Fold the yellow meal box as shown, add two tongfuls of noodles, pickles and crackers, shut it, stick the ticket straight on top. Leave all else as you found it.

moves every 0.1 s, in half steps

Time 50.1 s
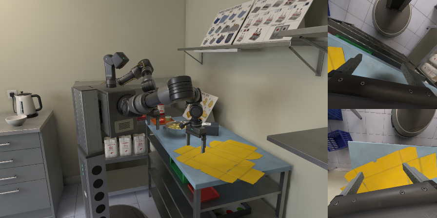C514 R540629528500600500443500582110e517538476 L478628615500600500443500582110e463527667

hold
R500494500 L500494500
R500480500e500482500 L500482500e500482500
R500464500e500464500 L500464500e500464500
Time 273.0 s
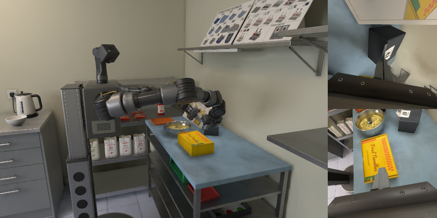C514 R562616573481577561596500529000e522543491 L574638668565557450559420486000e466580692

L500482500
L499484499
L499478501
L494456503
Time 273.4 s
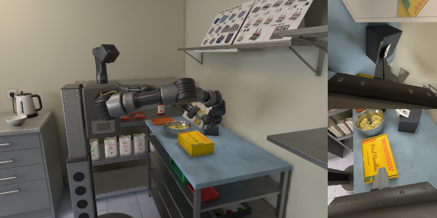C514 R562616573481577562596500529000e522543491 L574634668565557450559420486000e466577693

L490432499499498499500
L480428474500492497500
L471438445500484494500e457480542
L462460413500478494500e459496535
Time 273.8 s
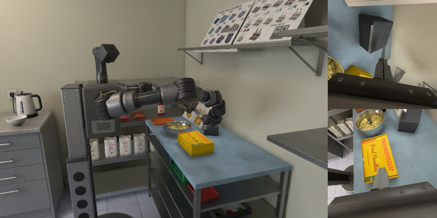C514 R562615573481577561596500529000e522543491 L569620661570555455558419491000e459572700

L461478395499474493500e474510520
L458490387500472492500e493516504
L460488388500472492500
L460488385500472492500
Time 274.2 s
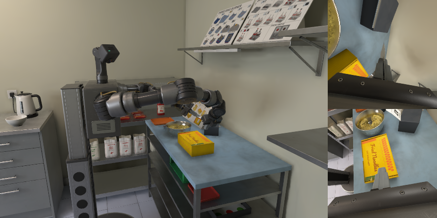C514 R562616573481577561596500529000e522543491 L561617638581551470554416502000e457574702

L461490387500472492500
L460492388500472492500
L460494388500472492500e571510424
L460502388501474493500
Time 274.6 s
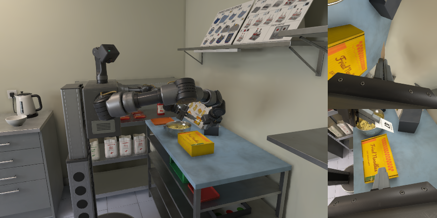C514 R562616573481577561596500529000e522543491 L552616616588546486548413512000e468577691

L460514385503480494500
L461532389501488496500
L464546401
L475536438e522548434
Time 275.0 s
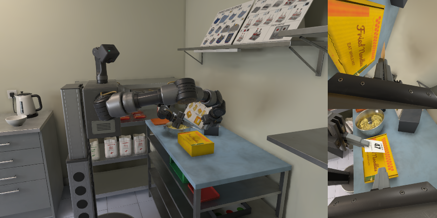C514 R562616573481577562596500529000e522543491 L545621596590544493544412515000e480587670

L489516477
hold
L500502503
hold
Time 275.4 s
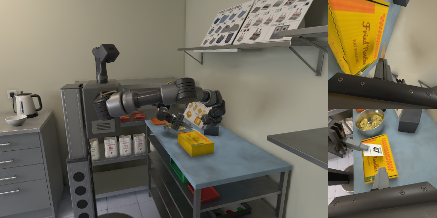C514 R562616573481577561596500529000e522543491 L544623594590544493544412515000e481589666

R494514517494500497500 L501516499
R483542548483498494500 L500546500
R473564575473498493500 L500558506
R471572587472498491500 L501550510
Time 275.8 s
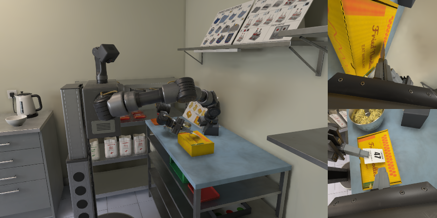C514 R559625583483584551595500530000e523543502 L544631594590544494544411515000e483582667

R473570580475498491500 L500530506
R473568566482498493500 L500512500
R478558547487500496500
R489544523494500497500
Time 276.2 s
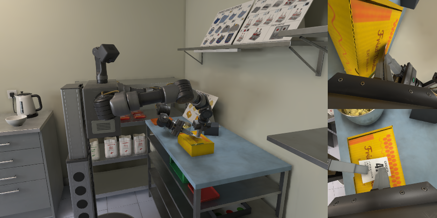C514 R554638595486590540595501531000e522548521 L544634594590544493544412515000e484578666

R497526506
L499500499
L499498499500500500510
R501510499 L499496499
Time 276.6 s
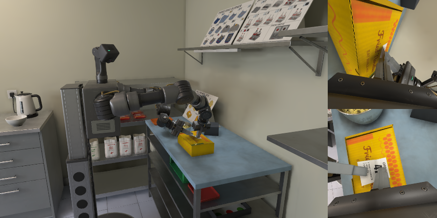C514 R554639596487590541595500531000e522550522 L544634594590544494545412515000e484578666

L499494499
L499494499
L494494514
L487498541
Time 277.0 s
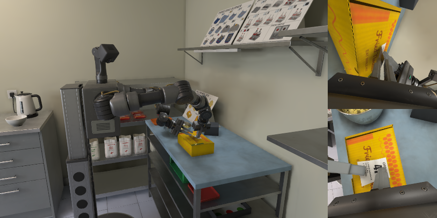C514 R554639596487590541595500531000e522550522 L543633596590544493544412515010e483579667

L481494566
L477488582e476432561
R500504500 L470474595e461422572
R499490499 L462458607e441420589
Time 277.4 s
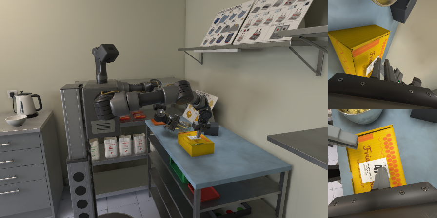C514 R554639596487590540595500531000e522550522 L537629613590544493544412515010e478566679

R486486494 L454446613e410454614
R462490487 L448440613
R455504486 L454448587
R470516490 L476470544
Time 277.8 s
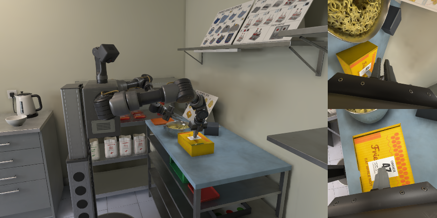C514 R547638594487591540595500531000e522547518 L528618633590544493544412515010e459558700

R492520494
R504516496 L506504497
R506504497
R504490496
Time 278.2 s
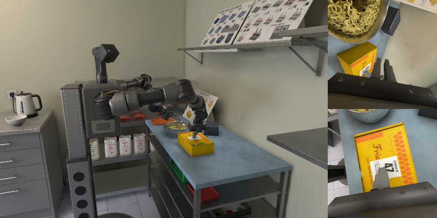C514 R547639594486590541595500531000e523548517 L528618633590544493545412515010e457558702

R490484493
R463488486
R453506484
R472518491 L499498499
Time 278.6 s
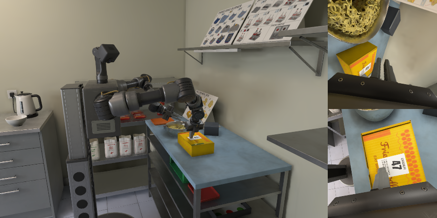C514 R541638591487590540595500531000e523545513 L528618633590544493544412515010e457558702

R493520499
hold
hold
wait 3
L503502503
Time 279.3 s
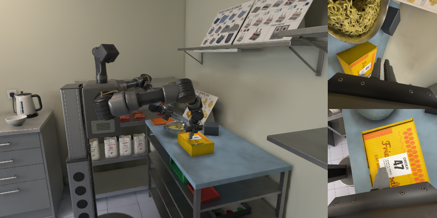C514 R540639591487590541595500531000e523546512 L528618633590544493544412515010e457558702

L503502506
hold
hold
hold
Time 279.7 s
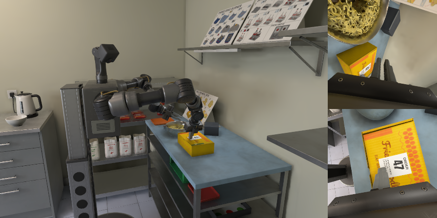C514 R540639591487590541595500531000e523546512 L528618634590544493544412515010e457558702

R501492501 L469474525500500500530
R500470494500500500540 L440452545
R497440463499502496500 L446458536
R491420425497504491500 L474482514
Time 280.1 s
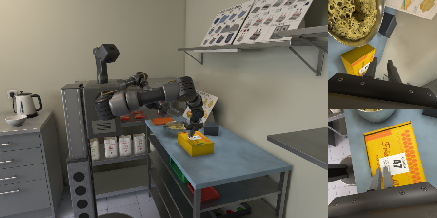C514 R540634589487591540595499531016e522542509 L520612640590544493544412515035e447553708

R489424392497506486500
R487440378497506483500
R485448377496506482500
R482450388496506482500
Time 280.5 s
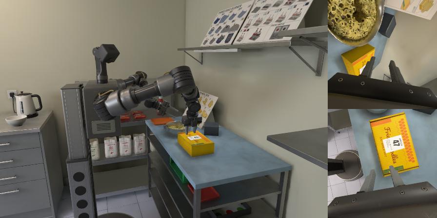C514 R538620566500592539596489527040e517528486 L520612640590544493545412514040e447552709

R486466429497504489500
R493486473
R501500496
hold
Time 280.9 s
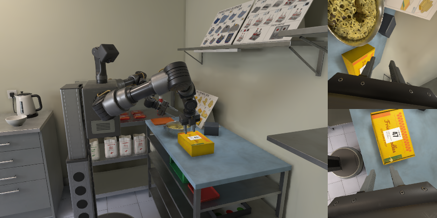C514 R535615557506592538595484525040e513525476 L519611640590544493544412515040e447552709

hold
hold
hold
hold
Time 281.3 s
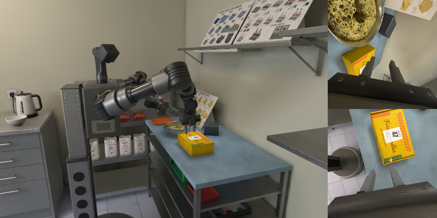C514 R536615557505592538595484525040e513525477 L520612640590544493544412515040e447552709

hold
hold
hold
hold
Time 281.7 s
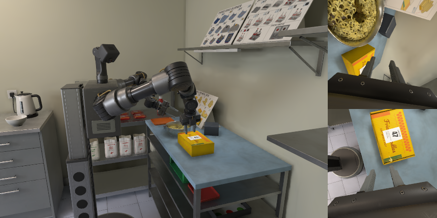C514 R536616557505593538596484525040e513525477 L520612640590544493544412515040e447552709

hold
hold
hold
hold
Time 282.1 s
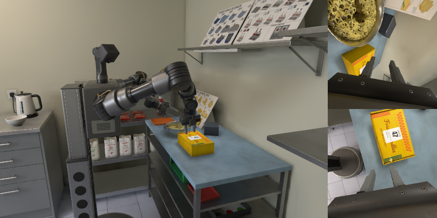C514 R536616557505592538596484525040e513525477 L520612640590544493544412515040e447552709

done
